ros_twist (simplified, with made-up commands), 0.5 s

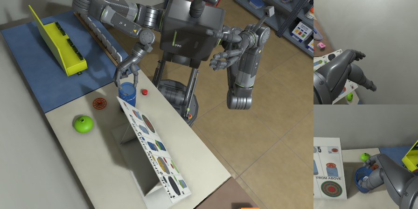R 455 -210 960, 51 26 -82, 46 -89 0, 48, tips 15 16 125, 24 78 126, 6 78 126, -10 40 65, -21 39 59. L 467 65 1296, 28 -96 9, -96 -28 -2, 96, tips 15 12 123, 21 -106 124, 4 -106 125, -13 -107 122, -28 -104 102. Base. Camera 1007 -27 1723, -54 -4 -84, -24 96 11

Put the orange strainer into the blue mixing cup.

right_twist: {linear: {x: 0.000, y: 0.001, z: 0.064}, angular: {x: 0.00, y: 0.00, z: 0.00}}
right_gripper: {position: 0.048}
right_thumb: {thumb_x: 0.000, thumb_y: 0.000, thumb_z: 0.000}
right_index: {index_x: 0.000, index_y: 0.000, index_z: 0.000}
right_middle: {middle_x: 0.000, middle_y: 0.000, middle_z: 0.000}
right_ring: {ring_x: 0.000, ring_y: 0.000, ring_z: 0.000}
right_little: {little_x: 0.000, little_y: 0.000, little_z: 0.000}
left_twist: {linear: {x: 0.000, y: 0.000, z: 0.000}, angular: {x: 0.00, y: 0.00, z: 0.00}}
left_gripper: {position: 0.096}
left_thumb: {thumb_x: 0.000, thumb_y: 0.000, thumb_z: 0.000}
left_index: {index_x: 0.000, index_y: 0.000, index_z: 0.000}
left_middle: {middle_x: 0.000, middle_y: 0.000, middle_z: 0.000}
left_ring: {ring_x: 0.000, ring_y: 0.000, ring_z: 0.000}
left_little: {little_x: 0.000, little_y: 0.000, little_z: 0.000}
cmd_vel: {linear: {x: 0.000, y: 0.000}, angular: {z: 0.000}}
